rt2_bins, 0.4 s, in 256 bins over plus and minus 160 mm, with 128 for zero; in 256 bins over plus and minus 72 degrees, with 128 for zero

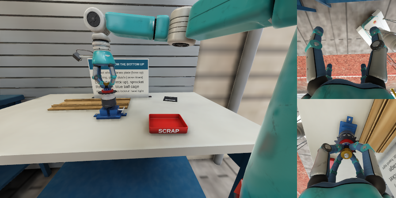R 551 -239 141, 0 0 -100, 24 -97 0, 22, tips 0 -18 122, 18 0 122, 0 18 122, -17 0 122. L 472 249 130, 0 0 -100, 0 -100 0, 126, tips 0 73 123, 73 0 123, 0 -73 123, -73 0 123. Base. Head -46 18. Camera 142 -67 216, 66 -68 -32, -72 -70 0

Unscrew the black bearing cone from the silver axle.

0 128 128 127 128 128 211 241 128 128 128 128 128 128 128 128 128 128 128 128 128 128 128 128 128 128 0 128 128 128 128 128 128 128 128 128 128 128 128 128 128 128 128 128
